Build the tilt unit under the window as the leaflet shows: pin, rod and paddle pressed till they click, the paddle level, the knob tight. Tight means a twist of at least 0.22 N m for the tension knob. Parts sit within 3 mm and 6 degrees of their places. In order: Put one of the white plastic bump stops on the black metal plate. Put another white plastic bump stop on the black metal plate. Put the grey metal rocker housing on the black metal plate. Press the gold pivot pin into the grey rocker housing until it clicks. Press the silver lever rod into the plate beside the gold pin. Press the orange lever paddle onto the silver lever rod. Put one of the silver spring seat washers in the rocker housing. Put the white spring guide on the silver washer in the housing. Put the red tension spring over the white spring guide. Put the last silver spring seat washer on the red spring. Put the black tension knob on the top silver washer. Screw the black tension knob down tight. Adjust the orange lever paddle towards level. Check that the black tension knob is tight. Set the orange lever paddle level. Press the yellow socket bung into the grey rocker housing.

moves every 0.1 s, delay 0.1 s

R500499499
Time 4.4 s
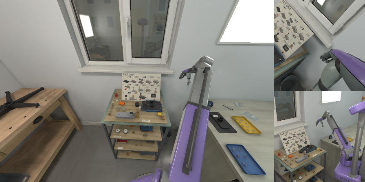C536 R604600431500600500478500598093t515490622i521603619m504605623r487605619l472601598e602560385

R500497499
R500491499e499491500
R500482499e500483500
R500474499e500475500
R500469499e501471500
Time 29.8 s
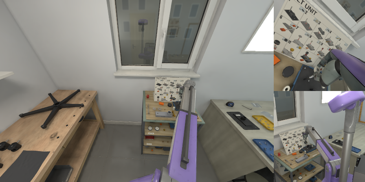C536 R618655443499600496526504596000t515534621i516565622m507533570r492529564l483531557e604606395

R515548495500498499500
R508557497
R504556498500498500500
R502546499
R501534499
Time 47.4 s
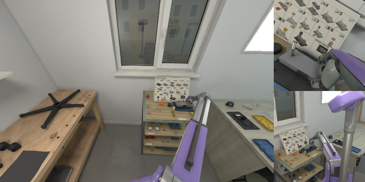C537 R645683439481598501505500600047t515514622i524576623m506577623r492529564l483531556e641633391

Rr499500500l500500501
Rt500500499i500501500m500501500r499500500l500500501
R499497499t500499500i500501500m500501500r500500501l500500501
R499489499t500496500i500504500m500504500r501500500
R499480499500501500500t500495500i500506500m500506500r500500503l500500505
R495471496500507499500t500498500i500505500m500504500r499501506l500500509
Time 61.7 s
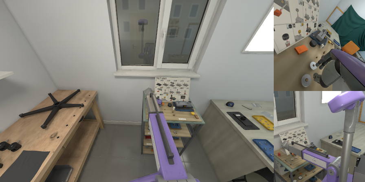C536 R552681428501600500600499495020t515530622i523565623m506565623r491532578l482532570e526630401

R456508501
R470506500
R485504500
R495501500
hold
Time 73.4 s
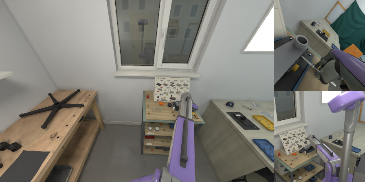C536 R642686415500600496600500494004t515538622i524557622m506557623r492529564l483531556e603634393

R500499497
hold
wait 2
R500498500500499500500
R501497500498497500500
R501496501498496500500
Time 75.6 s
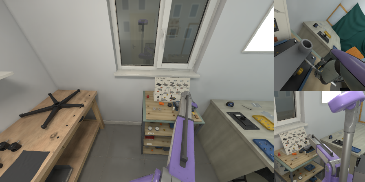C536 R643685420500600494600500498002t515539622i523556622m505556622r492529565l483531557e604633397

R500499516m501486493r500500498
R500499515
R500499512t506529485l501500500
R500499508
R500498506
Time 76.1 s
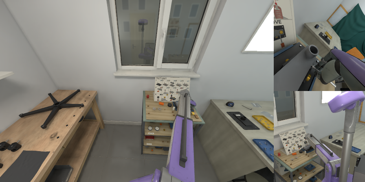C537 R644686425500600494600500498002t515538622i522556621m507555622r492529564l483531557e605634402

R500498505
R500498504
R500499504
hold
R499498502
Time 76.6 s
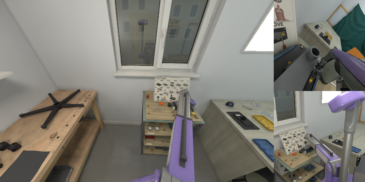C536 R643685429500600494600500498002t514538622i522555621m507555622r492529564l483531556e604633406

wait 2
R499498500t503516494i500494498m499493497r500500499
R499498498t501500500i500499500m501500500r500500501l500500501
Rt500499500i500501500m500501500r499500500l499500500
Rr500500499l501500500
Rt500500499i499501500m499501499r500500499l501500500
R499498499t500499499l501500500
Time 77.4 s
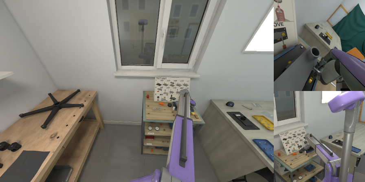C537 R644686426500600494600500498006t514536622i522557622m507557623r492529564l482531556e605634403

R499493499t500495500i500505501m500505500r500500501l500500501
R499486499t500492500i501511501m500508500r499501507l500500502
R495474499500496500500t501490500i501514501m500511501r499501506l500501507
R488466498499491500500t501490500i501513500m500512500l500501511
R471465498499484500500t501489500i501511500m500512501r500502508l499501508
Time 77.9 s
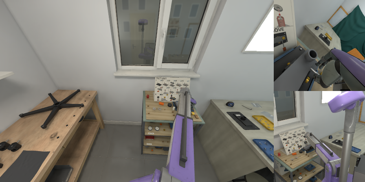C537 R643679426500600494600500502025t514528622i522569623m507567623r491530570l483531560e605630403

R454471498499480500500t501491500i501508500m500509500
R438483499499475500500i501504500r500501504l500501502
R431494501498472500500i500501500r500500502l500501504
R429501509498469499500t500499500
R430502517498468499500
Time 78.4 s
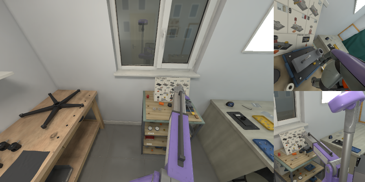C536 R617669429504600492592500538045t515518622i524578623m507578623r492531577l482532568e585620396

R433503527499467500500
R436504533499468500500
R440508538499469500500
R444514539499471500500
R454525534500475500500
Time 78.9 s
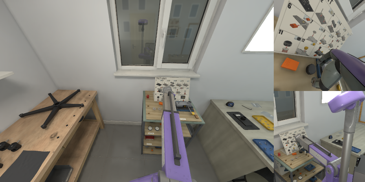C536 R586672443510599492560500580046t515517622i523578623m507578623r492531578l482533570e564621396

R465534526500479500500
R480535515500486500500
R491527507501491500500
R498516502
hold
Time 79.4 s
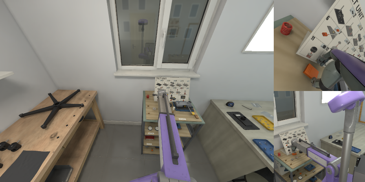C537 R575686450513599495536500593046t515517622i523578623m507578623r492531578l482533570e558633400

R500501499500500501500
hold
hold
R501505499
R501511499
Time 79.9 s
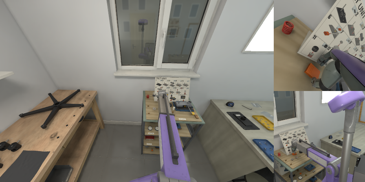C536 R574687452513599495537500593046t515517622i523578623m507578623r492531578l482533570e557634402

R501513500
R500511500
R500508499
R500506499
R501503499
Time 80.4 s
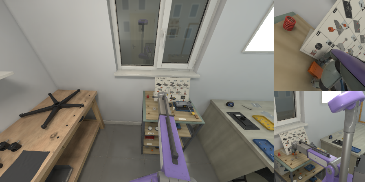C537 R575693450512599495536500593046t515517622i523578623m507578623r492531578l482533570e558640400

hold
hold
hold
hold
hold
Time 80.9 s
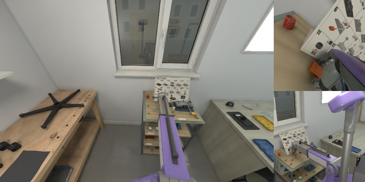C536 R574693452512599495537500593046t515517622i523578623m507578623r492531578l482533570e558640403

Rt500504500i500496500m500496500
Rt500505500i500495500m500495500
Ri500494500m500495500
Rt500504500i500493500m500495500
Rt500504500i500493500m500495500
Ri500492500m500495500
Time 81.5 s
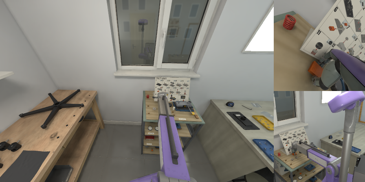C536 R574693452512599495537500593034t515522622i523571623m507572623r492531578l482533570e558640403

Rt500502500i500496500m500499500
Rt501509498i500494499m499497499r500500498l501499499
Rt501517495i499491498m499494497r500499496l501499496
Rt502520494i499489498m499492497l502499496
R501493498500498500500r500499496l502499496
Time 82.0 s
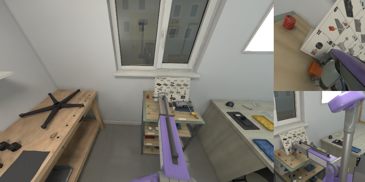C536 R574693452512599495537500593032t515523622i524569623m506570623r492531576l482532567e558640403

R503484497500495500500t502520494i498487497m500490497r500499496l502500496
R512473490500488500500r500499496l501499496
R523468480500481500500r500499496l501499496
R536468469500473500500r500499496l500499496
R544474462500468500500
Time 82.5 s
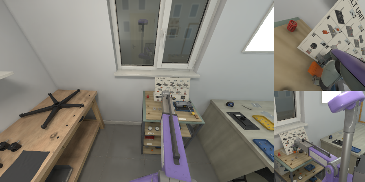C537 R581684445514599497518500598031t515523622i523568623m506569622r492529571l484530561e565633396

R547480461500465500500r500499496l500500498
R547485461500463501500r500499496l500501498
R546489462500463501500
R545491462500463501500
R544494463500463500500r500501497
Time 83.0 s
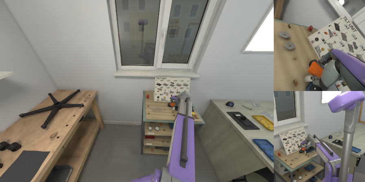C536 R601675430513599506461500592031t515523622i523568623m506569622r492528566l483531557e594625381

R545495463500463500500
R546497463499463501500
R547498462499463501500
R548502461499463500500
R549507459499464500500
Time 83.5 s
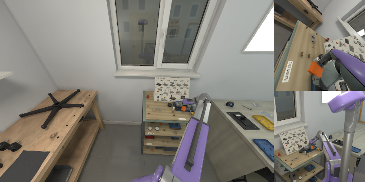C536 R622673412507599513415499552031t515523622i523568623m506569622r492529564l483531557e625623375

R545514463498468500500
R538522469498473500500
R526525479498480500500
R515524487499486500500
R506517494499492500500
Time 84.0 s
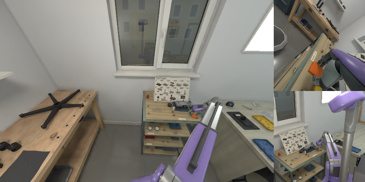C536 R640682398501599515400499509031t515523622i523568623m506569622r492529564l483531557e649630374

hold
hold
hold
R500500500499500499500
R500501500
R500501500499500499500
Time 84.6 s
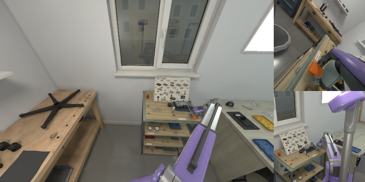C536 R641685397500599514400500505031t515523622i523568623m506569622r492529564l483531557e651634375

hold
R499500501
R499499503
R499499504
R500499504
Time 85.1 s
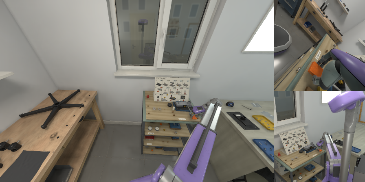C536 R641686398501599513400500505031t515523622i523568623m506569622r492529564l483531557e651634376

R499499504
R499499505
R499499499
Rm500492498
hold
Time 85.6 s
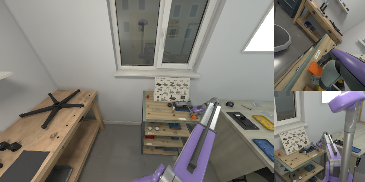C536 R641686399501599513400500505031t517523622i524569623m507569622r492529564l483531557e651634378

hold
hold
hold
R499499497
R499499495
R499499495
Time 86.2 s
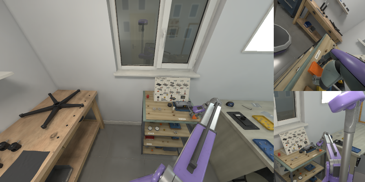C536 R641686398501599513400500505031t515523622i523569623m507569623r492529564l483531557e651634376

hold
hold
hold
R500500500501500500500
R500500500502500500500
R500500501503500500500
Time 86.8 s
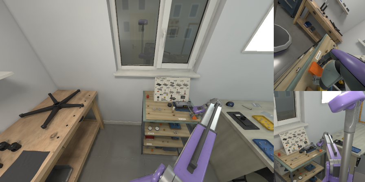C536 R641686397501599514400500505031t515523622i523569623m507569623r492529564l483531557e651634375

R500499503
R500499504
R500499504
R499499504
R499499499
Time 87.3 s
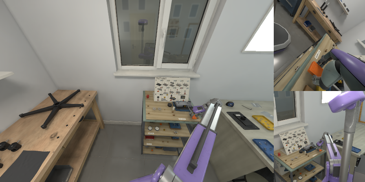C536 R641686399501599516400500505031t516523622i524569623m507569623r492529564l483531557e651634376

hold
hold
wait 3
R499500497
R499500495
hold
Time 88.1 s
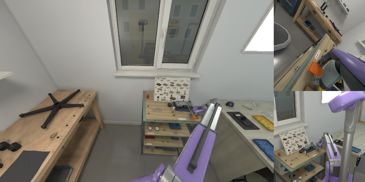C536 R641686398501599516400500505031t515523622i523569623m507569623r492529564l483531557e651634375

hold
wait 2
R500497499500499501500
R501496499
R501496500
R500498501500499500500
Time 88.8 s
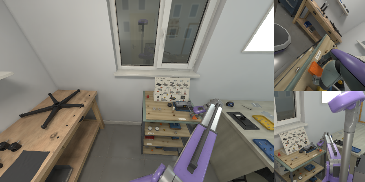C536 R641685397500599516400499504031t515523622i523569623m507569623r492529564l483531557e651634374

R499499503
R500499504
R500499504
R500499504
R499499500
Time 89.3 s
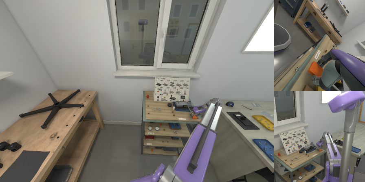C536 R642685399500599516400499503031t516523622i524569623m507569623r492529564l483531557e652634376

hold
hold
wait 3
R499499499
R499499497
R499500495
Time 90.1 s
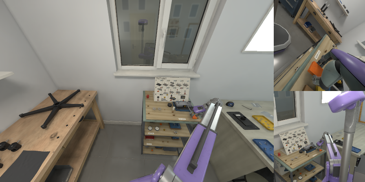C536 R642685399500599516400499503031t516523622i524569623m507569623r492529564l483531557e652634376

hold
hold
R500499499
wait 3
R498499499501501500500m499490497
R498499500
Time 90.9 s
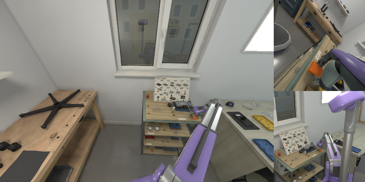C536 R642685397500599516400499503031t515523622i523569623m507569623r492529564l483531557e652634375

R498499502
R499499505
R499499505
R499499505
R499499499
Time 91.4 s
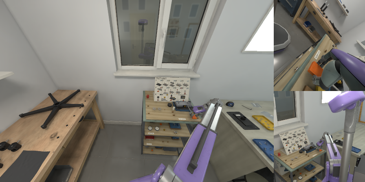C536 R641685399500599517400499504031t516523622i523569623m507569623r492529564l483531557e651634375

hold
hold
hold
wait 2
R499499498
R499499495
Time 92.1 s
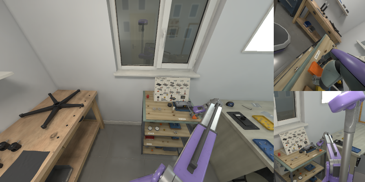C536 R641685399500599517400499504031t516523622i523569623m506569623r492529564l483531557e651634375

hold
hold
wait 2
R500500499500499500500
R501501500
R501501500500499499500
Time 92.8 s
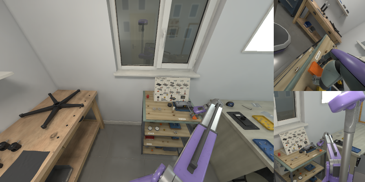C536 R641685397500599517400499503031t516523622i523569623m506569623r492529564l483531557e651634374

R500500501
R499499502
R499499504
R500499505
R500499505
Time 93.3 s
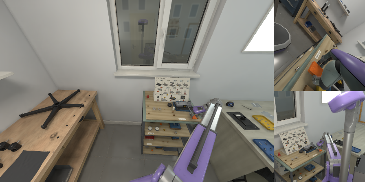C536 R642686399500599517400500503031t516523622i523569623m506569623r492529564l483531557e651634375

R499499499
hold
hold
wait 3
R500499498
R500499496
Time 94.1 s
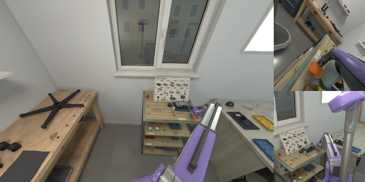C536 R642686399500599517400500503031t516523622i523569623m507569623r492529564l483531557e651634376

R500499495
R499499497
hold
hold
hold
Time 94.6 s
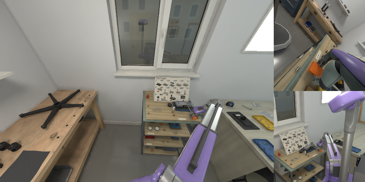C536 R642686397500599517400500503031t516523622i523569623m506569623r492529564l483531557e651634374

Rt500519495
R498499499500499500500
R498499501
R499499503
R500499505
R499498505
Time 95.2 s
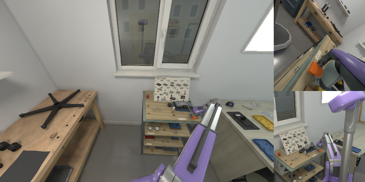C536 R641686398500599517400500502031t514523622i523568623m506569623r492529564l483531557e651634375

R499498505
R499499499t501521494i499488498
R500500498
hold
hold
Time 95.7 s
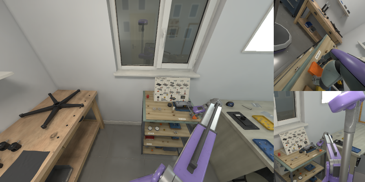C536 R641686399500599517400500502031t515523622i524568623m507569623r492529564l483531557e651634376

hold
hold
R499499497
R499499496
R499499496
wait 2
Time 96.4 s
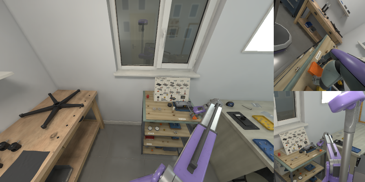C536 R641686398500599517400500502031t515523622i524568623m507569623r492529564l483531557e651634375

hold
R499498499499501501500
R500495500497504501500
R500495501497504501500t503520494
R500496501498503500500
R499498502
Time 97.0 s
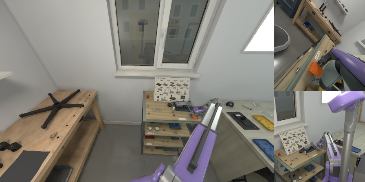C536 R641685398500599514400499506031t515523622i524568623m507569623r492529564l483531557e652633375

R499499503
R499499504
R500499504
R500499504
R499499504
